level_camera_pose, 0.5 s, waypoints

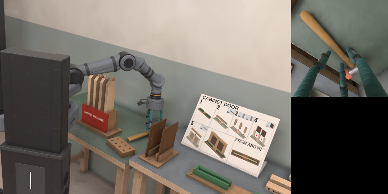R 133 747 1486, 3 99 -10, -65 9 75, 63. Base. Camera 1503, 4 34 94, 99 -12 0
R533687621503599490435509575063 B500500500

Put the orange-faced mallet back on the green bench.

R528663614503599490435509575090
